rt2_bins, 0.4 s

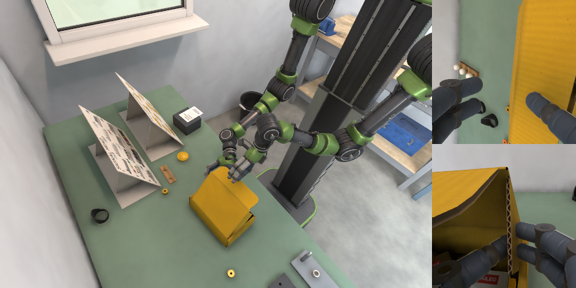R 582 -104 922, 95 25 -16, 25 -97 0, 0, tips 0 2 142, 12 18 146, -12 18 146. L 546 -9 1045, 71 2 -71, -71 -2 -71, 42, tips 0 30 146, 12 -29 146, -12 -29 146. Base. Camera 966 297 1829, -45 -47 -76, -78 62 8

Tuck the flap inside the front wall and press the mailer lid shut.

0 128 128 128 128 128 128 255 128 124 131 128 131 129 128 133 130 131 130 110 128 137 133 170 128 128 128 128 128 128 128 128 128 128 128 128
